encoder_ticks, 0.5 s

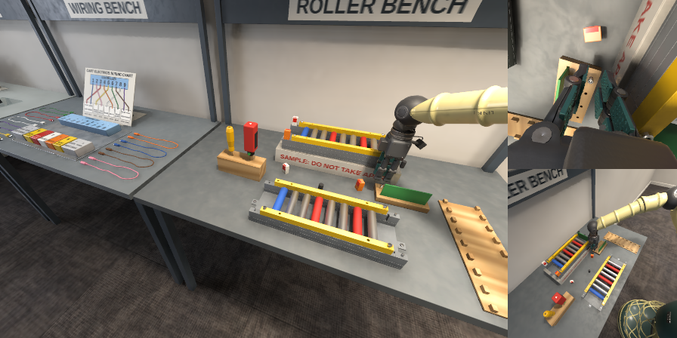R joints 130 35 37 91 125 67 130, 811 -282 79, -2 0 -100, 99 -12 -2, 22. Torso joints 529. Base. Camera 135 20 541, 77 20 -61, 25 -97 0
3526,2448,2469,3087,3469,2813,3526,22,529,0,0,2048

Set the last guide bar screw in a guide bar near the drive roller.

3518,2449,2464,3090,3461,2796,3531,22,529,0,0,2048
